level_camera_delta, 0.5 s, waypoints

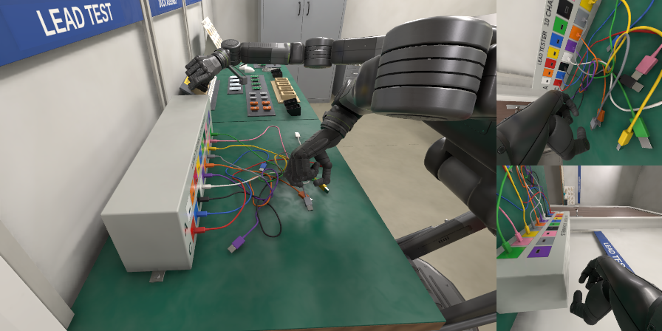R -196 258 814, -79 52 -32, 13 -37 -92, 6, tips 17 31 106, 18 62 108, 6 43 74, -10 40 66, -21 39 59. L 134 386 466, 5 86 -50, 100 0 10, 12, tips 17 -28 106, 17 -66 107, 6 -43 75, -10 -40 66, -21 -39 60. Base. Camera 431, -1 56 83, 100 2 0

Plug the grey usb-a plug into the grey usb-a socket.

R500500500500500500499t500499500i500500500m500500500r500500500l500500500 L501544492508496501500t500500500i500500500m500500500r500500500l500500500 B500500500
